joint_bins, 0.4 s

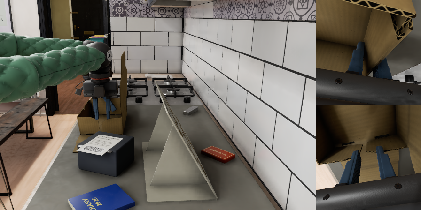R joints 89 49 -87 117 -91 91 -23, 688 -182 84, 2 0 -100, 100 1 2, 28. L joints 84 37 -90 124 52 -88 87, 704 39 46, 52 0 -85, 1 100 0, 16. Torso joints 651. Base. Camera 825 -1186 414, 5 96 -28, 100 -5 1

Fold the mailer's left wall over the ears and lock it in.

128 128 128 128 128 128 128 65 128 130 129 129 129 128 127 0 128 128 128 128
